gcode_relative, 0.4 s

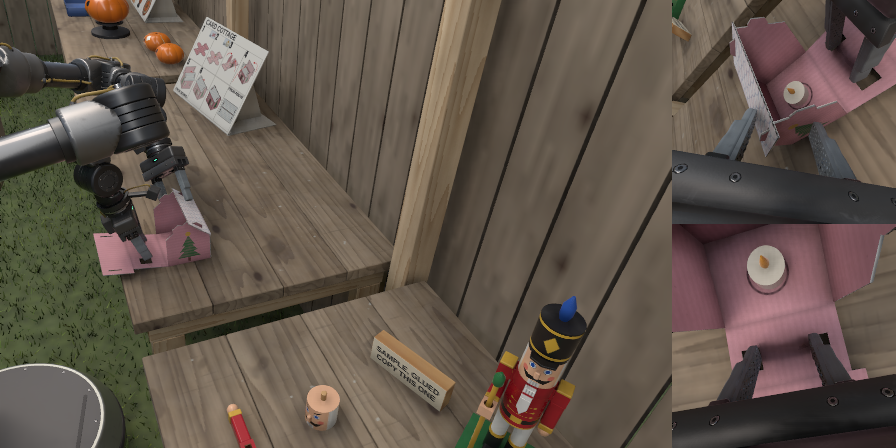R 396 40 23, 33 7 -94, 21 -98 0, 55. L 476 125 87, 27 -67 -69, -70 36 -62, 61. Base. Camera 513 -1007 819, 25 78 -57, 97 -24 10

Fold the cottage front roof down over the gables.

T1 G91 G1 X8.6 Y1.6 Z16.9 A0.0 B0.0 C0.0 S47.9
T2 G91 G1 X0.0 Y0.0 Z0.0 A0.0 B0.0 C0.0 S60.2
